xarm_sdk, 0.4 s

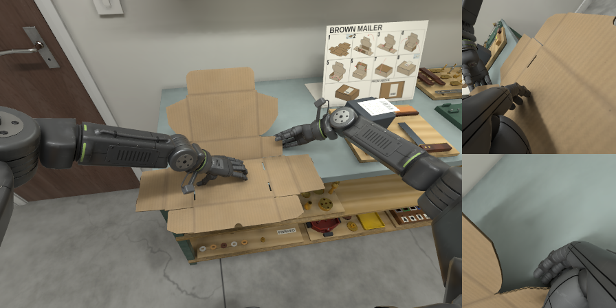R 601 -227 55, -8 96 -26, 72 -13 -68, 43, tips 13 13 105, 18 68 105, 3 69 105, -10 70 102, -23 72 92. L 499 -35 -2, 19 -1 -98, -3 100 -1, 81, tips 17 32 88, 22 -110 90, 3 -111 91, -11 -111 88, -26 -106 69. Base. Head -8 49. Camera 130 -13 545, 65 -9 -75, -13 -99 0
right.set_servo_cartesian([601.1, -227.4, 55.1, -111.0, -42.9, 19.3])
right.set_gripper_position(449)
right.move_thumb(13.0, 13.0, 104.8)
right.move_index(17.6, 67.7, 105.5)
right.move_middle(3.5, 68.6, 105.2)
right.move_ring(-10.5, 70.5, 101.9)
right.move_little(-22.8, 72.1, 91.8)
left.set_servo_cartesian([498.9, -35.2, -2.4, -179.2, 10.9, -178.0])
left.set_gripper_position(850)
left.move_thumb(17.0, 32.0, 88.2)
left.move_index(21.8, -110.3, 89.7)
left.move_middle(3.5, -110.9, 90.9)
left.move_ring(-10.7, -110.8, 88.1)
left.move_little(-26.0, -105.6, 69.3)
base.move(0.0, 0.0, 0.0)
head.move(-7.7, 48.7)

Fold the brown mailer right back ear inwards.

right.set_servo_cartesian([601.4, -226.0, 54.8, -111.0, -42.9, 19.3])
right.set_gripper_position(510)
right.move_thumb(12.9, 8.9, 104.7)
right.move_index(17.3, 70.2, 105.4)
right.move_middle(3.7, 70.2, 105.2)
right.move_ring(-10.5, 70.3, 101.9)
right.move_little(-23.0, 72.1, 91.8)
left.set_servo_cartesian([498.3, -34.2, -11.8, -179.4, 0.1, -177.4])
left.move_thumb(22.5, 26.9, 91.1)
left.move_index(22.6, -99.8, 96.2)
left.move_middle(3.5, -110.0, 91.6)
left.move_ring(-10.6, -110.3, 88.7)
left.move_little(-26.4, -105.7, 69.0)
base.move(-0.1, 0.0, 0.0)
